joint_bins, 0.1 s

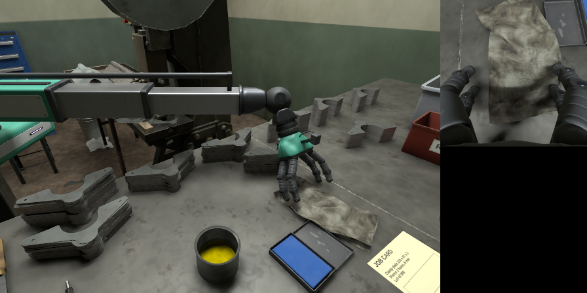R joints -7 219 219 -31 -70 149, 1059 -3 786, 39 -44 -81, -74 -68 1, 117, tips 18 -67 146, 18 66 147, -18 67 147, -18 -67 146. Torso joints 655. Camera 899 -538 1220, -12 85 -52, 99 14 -1

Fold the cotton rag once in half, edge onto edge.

128 128 128 128 128 128 238 128 128 128 128 128 128 128 128 128 128 128 128 128
